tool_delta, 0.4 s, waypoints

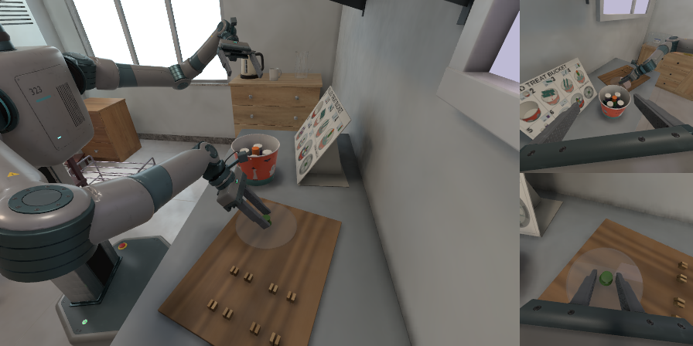R 0 504 498, 61 79 -6, -8 0 -100, 44. L -65 192 995, 33 52 -79, -86 -18 -48, 128. Base. Camera 544, -2 57 82, 100 3 0

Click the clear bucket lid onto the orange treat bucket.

R498500501500500500460 L500500500500500500500 B500500500
